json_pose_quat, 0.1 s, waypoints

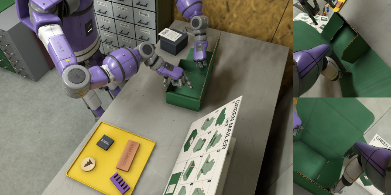R 529 -36 120, 23 3 -97, 95 19 23, 69, tips 16 -10 123, 14 104 124, 6 44 74, -10 41 66. L 551 209 34, 29 12 -95, -23 97 5, 0, tips 2 -41 122, 18 -46 122, 7 -45 63, -10 -43 56. Base. Camera 799 -704 914, -35 53 -77, 87 50 -5
{"right": {"position": [0.529, -0.036, 0.120], "rotation": [0.082, 0.630, 0.768, 0.085], "gripper": 0.069, "thumb": [0.016, -0.010, 0.123], "index": [0.014, 0.104, 0.124], "middle": [0.006, 0.044, 0.074], "ring": [-0.010, 0.041, 0.066]}, "left": {"position": [0.551, 0.209, 0.034], "rotation": [0.155, -0.110, 0.981, 0.041], "gripper": 0.000, "thumb": [0.002, -0.041, 0.122], "index": [0.018, -0.046, 0.122], "middle": [0.007, -0.045, 0.063], "ring": [-0.010, -0.043, 0.056]}, "base": [0.000, 0.000, 0.000]}

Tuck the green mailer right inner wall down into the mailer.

{"right": {"position": [0.535, -0.040, 0.120], "rotation": [0.078, 0.507, 0.855, 0.078], "gripper": 0.072, "thumb": [0.015, -0.012, 0.123], "index": [0.014, 0.106, 0.124], "middle": [0.006, 0.043, 0.074], "ring": [-0.009, 0.040, 0.067]}, "left": {"position": [0.550, 0.210, 0.020], "rotation": [0.150, -0.101, 0.982, 0.049], "thumb": [0.019, -0.076, 0.104], "index": [0.024, -0.020, 0.105]}}
